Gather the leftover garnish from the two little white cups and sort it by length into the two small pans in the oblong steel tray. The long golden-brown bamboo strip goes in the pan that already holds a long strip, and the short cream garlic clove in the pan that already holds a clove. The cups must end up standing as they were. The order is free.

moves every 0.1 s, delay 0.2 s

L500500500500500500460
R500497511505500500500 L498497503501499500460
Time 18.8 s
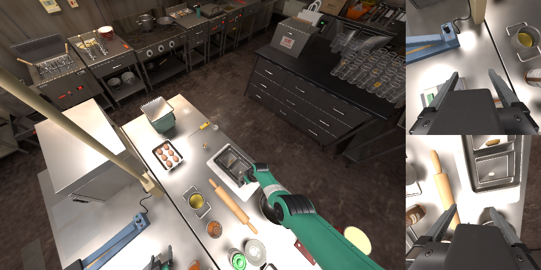C558 R563720301500600500589500545080e564615258 L449719221478588543589500545074e485629150

R499493527512500500500 L494493507502497499460
R498483548522500501500 L488487512503494499464
R497471563531500501500 L482481517504491499500
R497454571537500502500 L477476520505489499500
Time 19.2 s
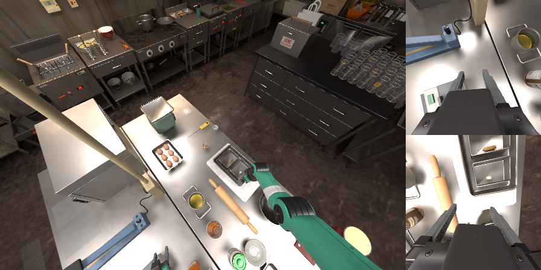C558 R563719305500600506589497545080e564616256 L449718222478587544589499546037e485629150

R498437568540500502500 L473472522506487498500
R498422560539500502500 L472471522506487498500
R498412552537500502500 L474472520506488498500
R498413541532500501500 L478475515505490498500
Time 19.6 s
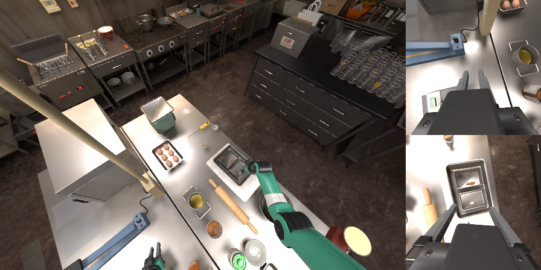C558 R562705326498591542590483541080e565623246 L442711228474585545583495556022e485630152

R499423531526500501500 L483480512504492499500
R500442520519500501500 L487486508503495499500
R500465512 L493492505502497500500
R500483505
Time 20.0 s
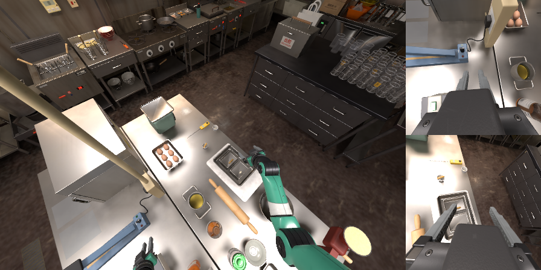C558 R561682337497575567590472534080e565627236 L436704232472584547577491563022e484630155

hold
hold
hold
hold
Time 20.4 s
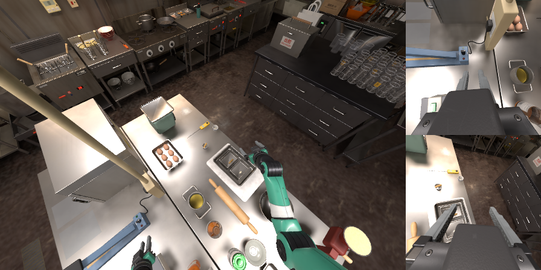C558 R561673340497568574590470532080e565628234 L434702233470583547575489565022e483630156

B501500498
B505500491
B510501479
B517501466
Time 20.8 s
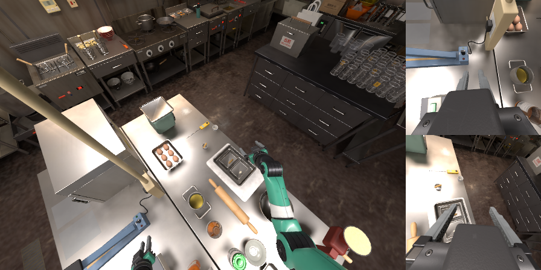C558 R561673340497568574590470531080e565628234 L434702234470583547575490565022e483630156

B522501455
B527500445
L500500500 B532500436
B536500429
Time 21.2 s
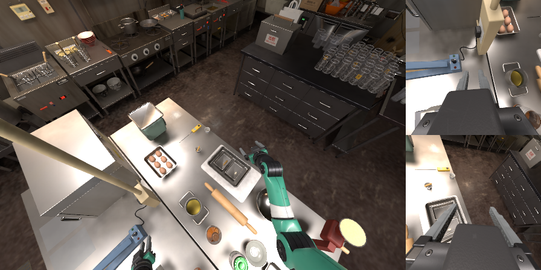C559 R566675341497567574590470530080e569629234 L438703235471583548576490564022e488632155

B538500424
B539500420
B540500418
B540500418
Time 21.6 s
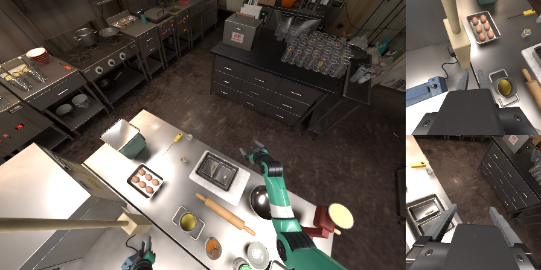C558 R566675340499568574591470529080e567630234 L436704237471583548577490563022e485632155

B539500421
B537500425
B534500431
B531500438
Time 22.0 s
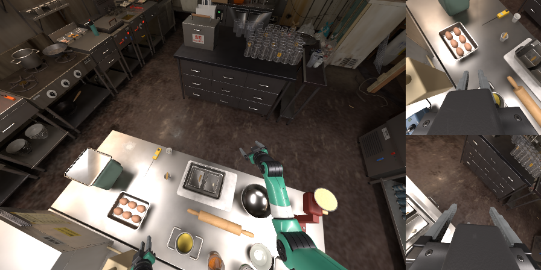C559 R560674342497568574590470531080e564628236 L432702235470583547575490565022e482631158

B526500447
B521501457
B515501468
B510501480
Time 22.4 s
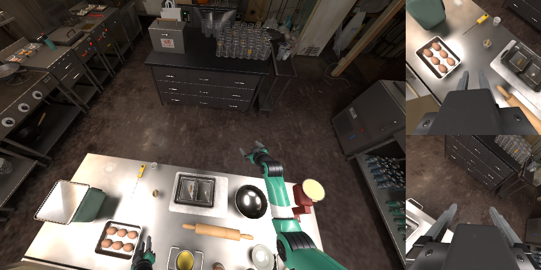C558 R565675341497568574590470531080e568629235 L436703236471583548576490564022e486632156

B504501491
B504506490
B510515477
B518526459
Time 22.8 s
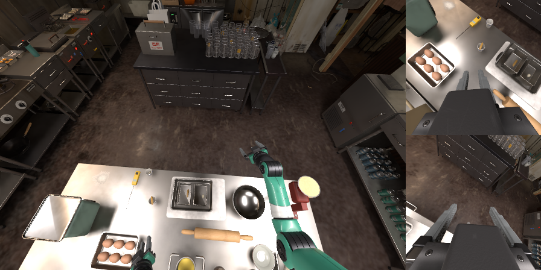C558 R561674342496568574590470532080e565629235 L434703234470583547575490566022e484632157

B525535445
B530541435
B533545428
B534546426
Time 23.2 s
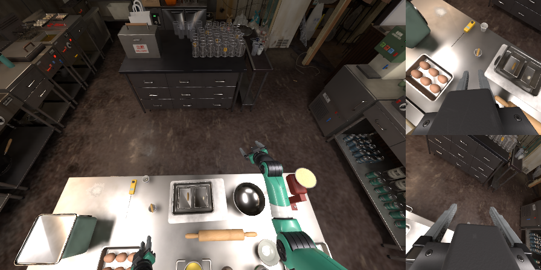C559 R563673335499568574591470528080e565628229 L432702232472583548577490563022e482630152

B533545428
B530541435
B525534445
B518525459
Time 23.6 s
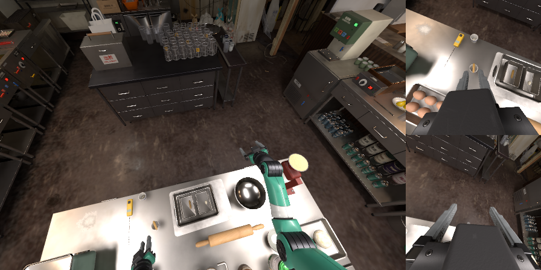C558 R563674337498568574591470529080e566629231 L433702234471583548577490563022e484631154

L501500500 B511516475
hold
hold
hold
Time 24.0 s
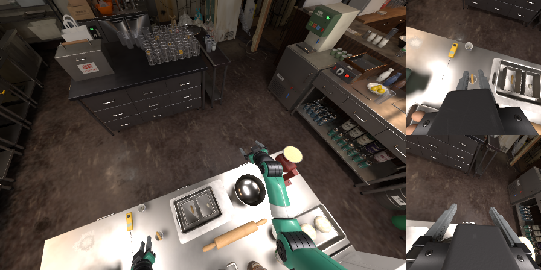C559 R562673340497568574590470531080e566628234 L434702233470583547575490565022e484630156

hold
hold
hold
R500502500 L500502500
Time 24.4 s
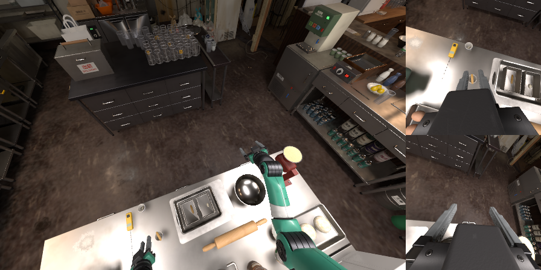C559 R562673340497568574590470532080e566628234 L435702233470583547575490565022e484630156

R500507500e500507500 L500507500e500507500
R500515500e500515500 L500515500e500515500
R500523500e500523500 L500523500e500523500
R500531500e500527500 L500530500e499527501
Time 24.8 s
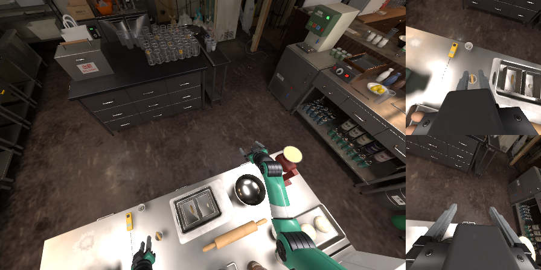C559 R562674340497568574590470532080e566628234 L435702233470583547575490565022e484630156

R500534500e500528500 L500534500e499529502
R500533500e500529500 L500533500e499529501
R500531500e500529500 L500531500e500529501
R500530500e500529500 L500530500e500529500
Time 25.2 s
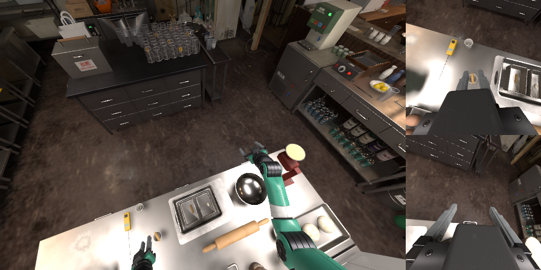C559 R555676337497568574590470531080e559629231 L428704230470583547575490565022e477631153

R500528500e500529500 L500528500e500529500
R500528500e500529500 L500528500e500529500
R500528500e500529500 L500528500e500529500
R500529500e500529500 L500530500e500529500
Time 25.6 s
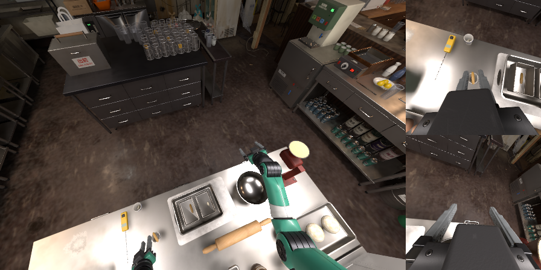C558 R561676340496568574590470532080e566629234 L435704232470583547574490566022e485631156

R500529500e500529500 L500529500e500529500
R500528500e500529500 L500528500e500529500
R500529500e500529500 L500528500e500529500
R500528500e500529500 L500528500e500529500
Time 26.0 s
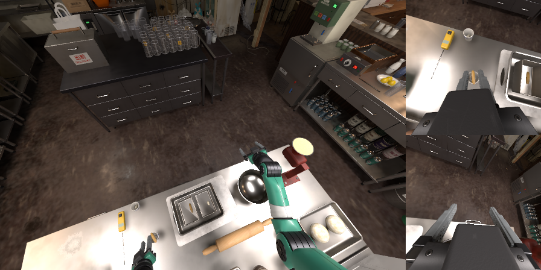C558 R565680341497568574590470532080e569631235 L437708234470583547575490565022e487634157

R500525500e500529500 L500525500e501529499
R500519500e500526500 L500519500e501526498
hold
hold
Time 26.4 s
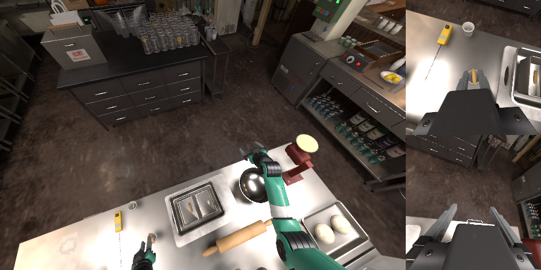C558 R562678342497568574590470531080e565630236 L434706236471583547575490565022e483632159

hold
hold
L500503500
L501508502498500501500
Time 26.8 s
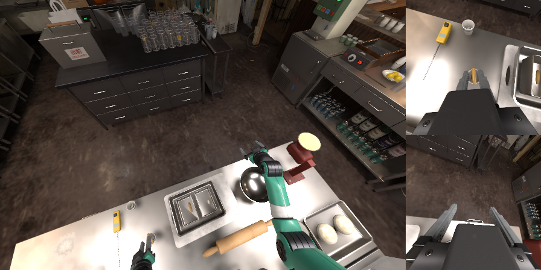C559 R563675338497568574590470531080e566630231 L435703231470583547575490565022e484632153

L502516503495501502500
L502523504493501503500
L502527504492501503500
L501526502493501503500
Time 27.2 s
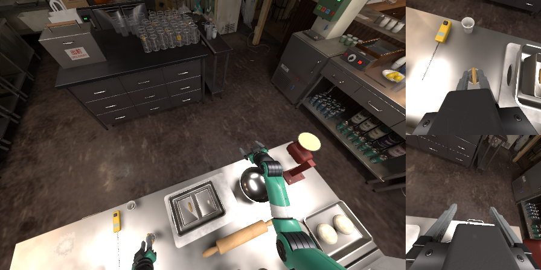C559 R563675338497568574590470531080e566630231 L435706232470584545576492565022e483632154

L501521501495501502500
L501513500
L501507500
L500503500499500500500
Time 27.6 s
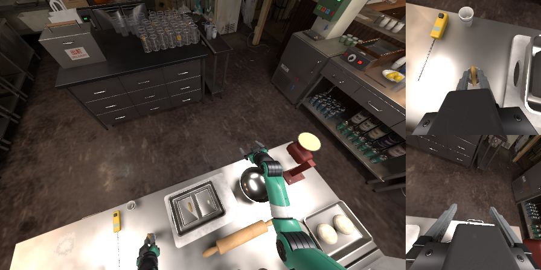C559 R563675338497568574590470531080e566630231 L435714232468586540576499565022e480633159

hold
hold
hold
L500500500500500500497
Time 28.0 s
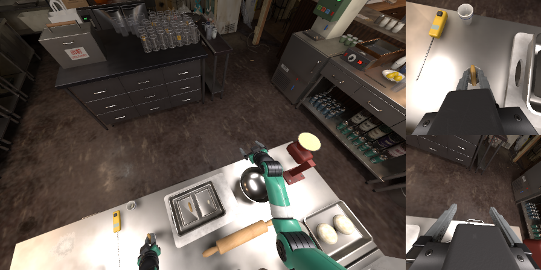C559 R563675338497568574590470531080e566630231 L435715233467586539576500564022e480633160

hold
hold
L500500500500500500497
hold
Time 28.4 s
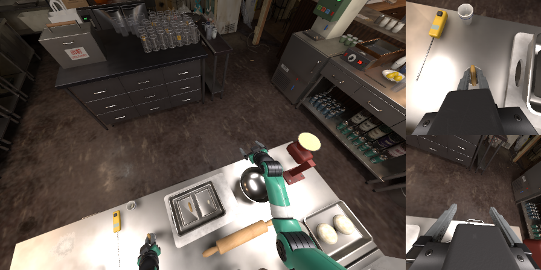C559 R563675338497568574590470531080e566630231 L435715233467586539576500564019e479633160

L500500499500500500497
hold
L500500500500500500497
L500500500
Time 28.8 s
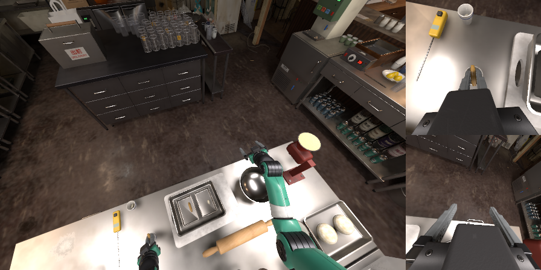C559 R563675338497568574590470531080e566630231 L435715232467586539576500564013e479633160

L500500500500500500497
hold
hold
hold
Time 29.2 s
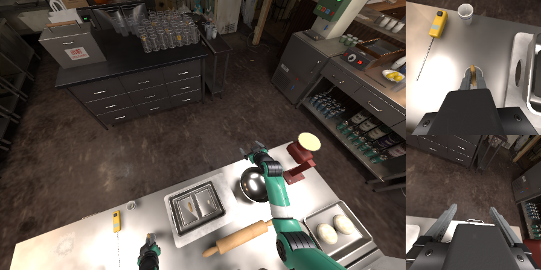C559 R563675338497568574590470531080e566630231 L435715232467586539576500564012e480633160

hold
L501485501504500498500
L505470503508501497500
L523462514510506497500
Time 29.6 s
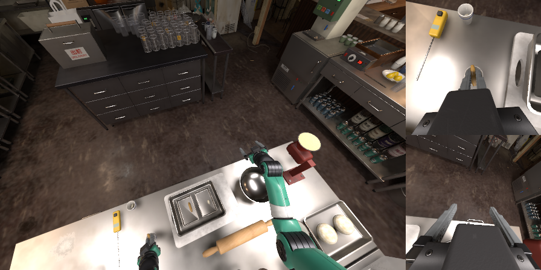C559 R563675338497568574590470531080e566630231 L435715232468586539576500564011e480633160

L546465527509512498500
L567476540506517499500
L579486547504521500500
L585495550503522501500
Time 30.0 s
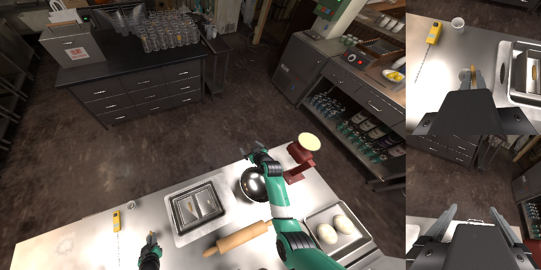C559 R563675338497568574590470531080e566630232 L443704237473583548580492559011e482633154

L585500550502523501500
L576502544502520501500
L562502535501517501500
L541502522
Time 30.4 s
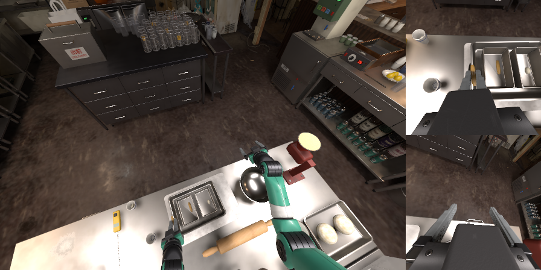C559 R563675338497568574590470531080e566630231 L464702250481581555590492542011e478633158

hold
L510501505
hold
hold
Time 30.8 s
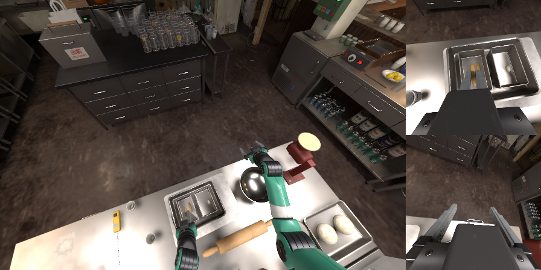C559 R563675338497568574590470531080e566630231 L480703259488581558595493530011e478633166

hold
L500510500498501501500
L500521500495500502500
L500533500493500503500
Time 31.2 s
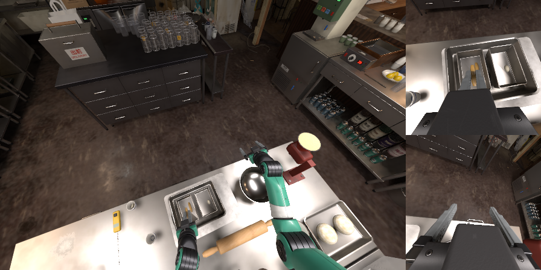C559 R563675338497568574590470531080e566630231 L481703259489581558596493529011e478633166

L501539500492500503500
L501537500493500503500
L501530500494500502500
hold
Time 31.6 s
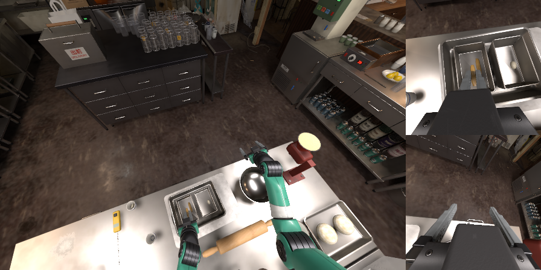C559 R563675338497568574590470531080e566630231 L481713259487584552596497529011e479633172

L500509499
hold
hold
hold
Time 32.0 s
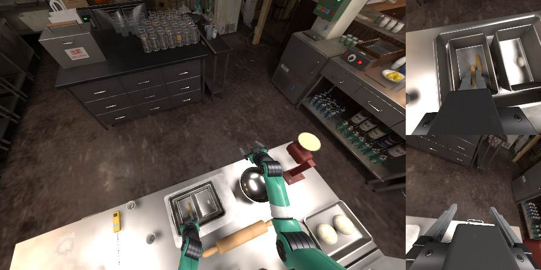C559 R563675338497568574590470531080e566630231 L481719259485586549596500529011e480632179

hold
L500500500500500500510
hold
hold
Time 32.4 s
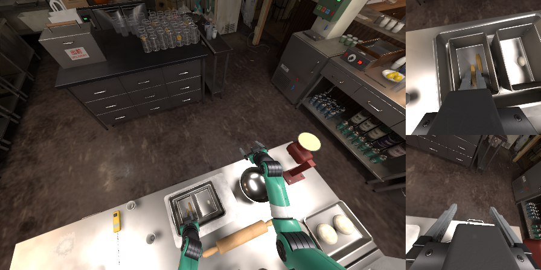C559 R563675338497568574590470531080e566630231 L481719259485586549596500529011e480632179

hold
L500490500502500499500
L500471500505500498500
L500455500508500497500
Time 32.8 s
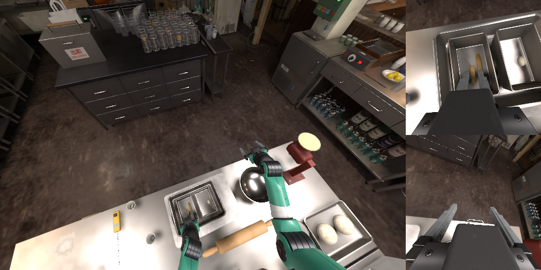C559 R563675338497568574590470531080e566630231 L481719259485586549596500529021e480632179

L500447500509500497500
L500455500508500497500
L500470500
hold
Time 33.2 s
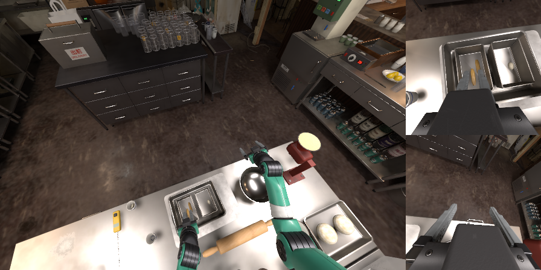C559 R563675338497568574590470531080e566630231 L481706259488583555596495529021e479633170

hold
hold
hold
hold
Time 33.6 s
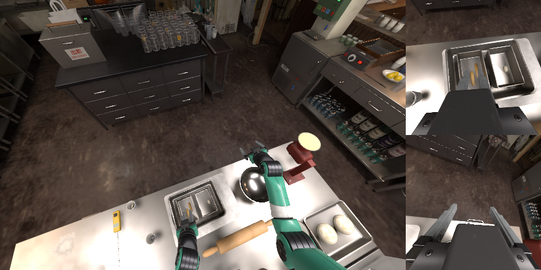C559 R563675338497568574590470531080e566630231 L481701259489581558596493529021e478633166

L497504500500501495540
L494506500500503490540
L486504503503503484540
L479497508509503480540
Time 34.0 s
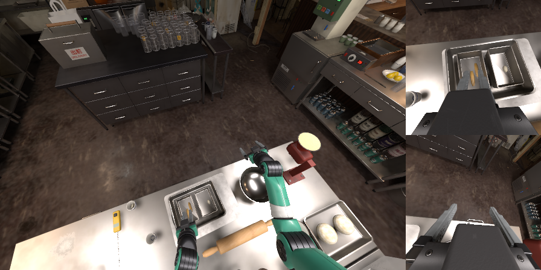C559 R563675338497568574590470531080e566630231 L480701259491581558595491528021e478633166

L471488513516501480529
L465480516522498483500
L462476516526495488500
L461476514527493492500
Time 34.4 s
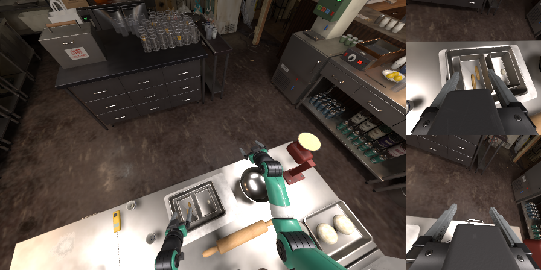C559 R563675338497568574590470531080e566630231 L475701261509576564592469523070e477633165

L462482510526491496500
L462488505523488499500
L454492503519484505500
L444493502515479510500
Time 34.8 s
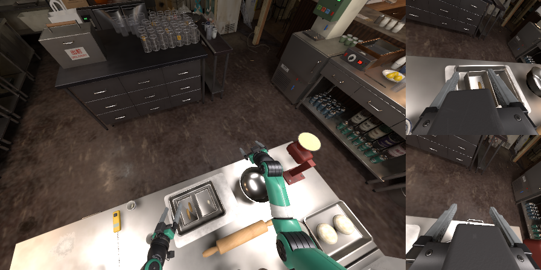C559 R563675338497568574590470531080e566630231 L463694266511555583587455518070e478633164

L432492502510475514500
L424490501505473517500
L423489499500473517500
L427488498496474516500
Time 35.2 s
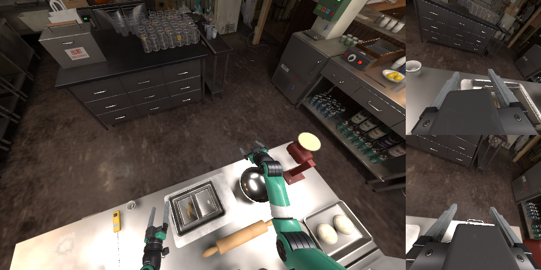C559 R563675338497568574590470531080e566630231 L446691267488540591586459529070e477633164

L441489498494478512500
L454490498493482509500
L465491498493486506500
L469492497492488505500
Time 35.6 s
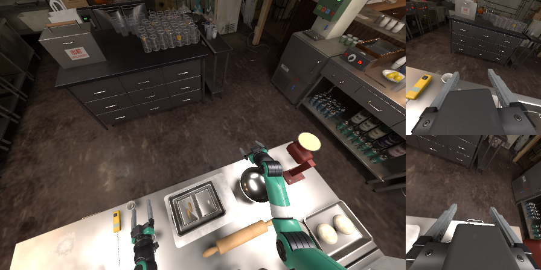C559 R563675338497568574590470531080e566630231 L425689266459539583581473552070e475633168

L468493496488488503500
L465495494481486501500
L468498494476486498500
L480502495475490495500
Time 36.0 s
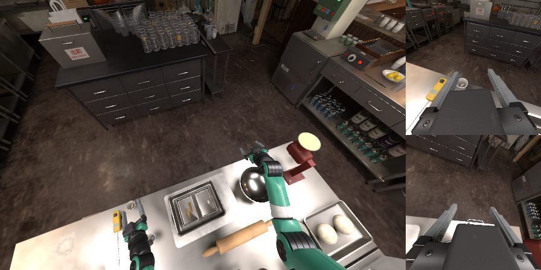C559 R563675338497568574590470531080e566630231 L414686265446543572574483565070e474633171

L493504497477495493500
L501504498485499494500
hold
hold
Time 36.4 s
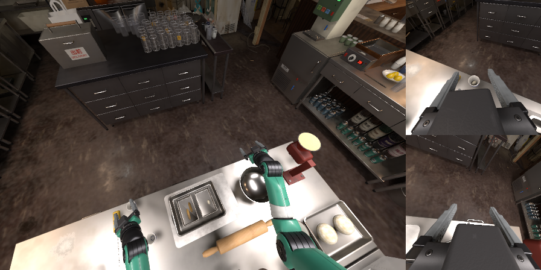C559 R563675338497568574590470531080e566630231 L408686264441559555566497575070e471632178

L500500500
hold
hold
R500501500 L500501500
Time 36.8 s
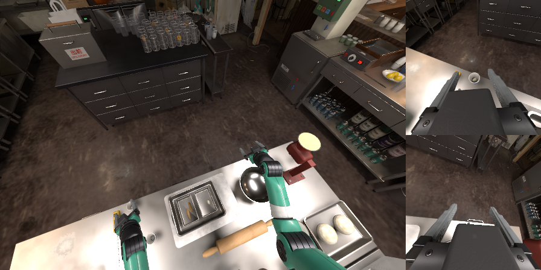C559 R563675338497568574590470531080e566630231 L408687264443564551567500575070e470631179

R500506500e500506500 L500506500e500506501
R500514500e500514500 L500514500e500514501
R500524500e500522500 L500524500e500522501
R500532500e500527500 L500532500e499526502
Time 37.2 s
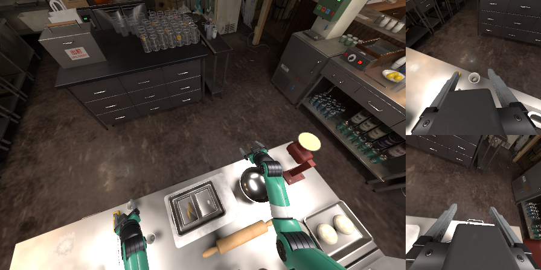C559 R563676338497568574590470531080e566630231 L408687264443564551567500575070e470631179

R500533500e500528500 L500533500e499528502
R500532500e500529500 L500531500e499528501
R500529500e500529500 L500529500e500529501
R500529500e500529500 L500529500e500529500
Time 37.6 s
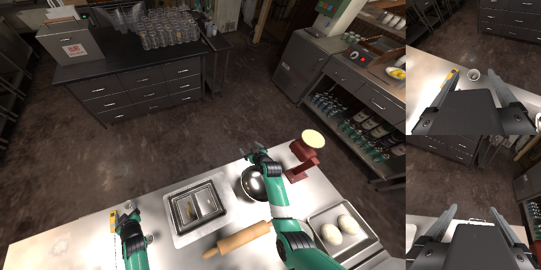C559 R563677340497568574590470531080e567629234 L409689266443564551566500575070e470630182

R500525500e500529500 L500525500e500529499
R500517500e500524500 L500518500e501525499
R500509500
hold
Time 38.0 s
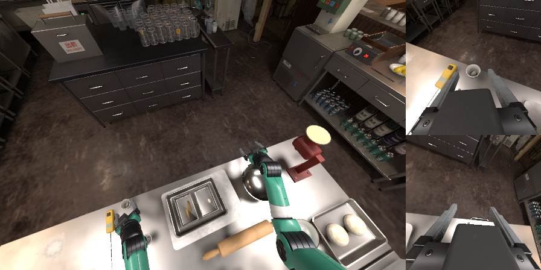C558 R558678340497568574590470531080e562630234 L404690266443564551566500575070e466632182

hold
hold
L494510504499502499500
L487519509498503499500
